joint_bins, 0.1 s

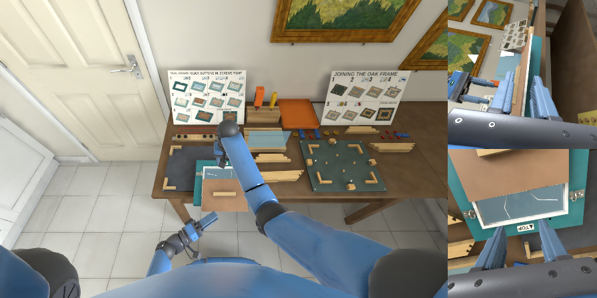R joints -24 25 81 1 -103 24, 549 -5 124, 4 4 -100, -1 100 4, 50. L joints 3 -22 74 111 -65 -43, 334 40 33, 58 -82 0, 0 0 -100, 28. Torso joints 713. Base. Head 0 55. Camera 102 0 858, 57 0 -82, 0 -100 0

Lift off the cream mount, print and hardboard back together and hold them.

128 128 129 128 128 128 135 127 131 127 128 129 129 76 128 128 128 128 128 128
